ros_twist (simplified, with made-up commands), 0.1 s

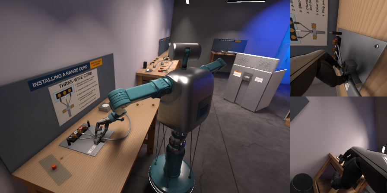R 376 -498 132, 65 2 -76, 76 -16 64, 18, tips 17 23 106, 17 70 108, 6 44 75. L 264 594 51, -30 60 -74, -86 -50 -5, 13, tips 15 -27 124, 16 -65 126, 7 -45 62. Base. Camera -474 868 723, 65 -61 -45, -67 -74 4

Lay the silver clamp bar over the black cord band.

right_twist: {linear: {x: 0.000, y: 0.000, z: 0.000}, angular: {x: 0.00, y: 0.00, z: 0.00}}
right_gripper: {position: 0.019}
right_thumb: {thumb_x: 0.000, thumb_y: 0.000, thumb_z: 0.000}
right_index: {index_x: 0.000, index_y: 0.000, index_z: 0.000}
right_middle: {middle_x: 0.000, middle_y: 0.000, middle_z: 0.000}
left_twist: {linear: {x: 0.000, y: -0.002, z: 0.047}, angular: {x: 0.00, y: 0.00, z: 0.00}}
left_gripper: {position: 0.022}
left_thumb: {thumb_x: 0.000, thumb_y: 0.000, thumb_z: 0.000}
left_index: {index_x: 0.000, index_y: 0.000, index_z: 0.000}
left_middle: {middle_x: 0.000, middle_y: 0.005, middle_z: 0.020}
cmd_vel: {linear: {x: 0.000, y: 0.000}, angular: {z: 0.00}}
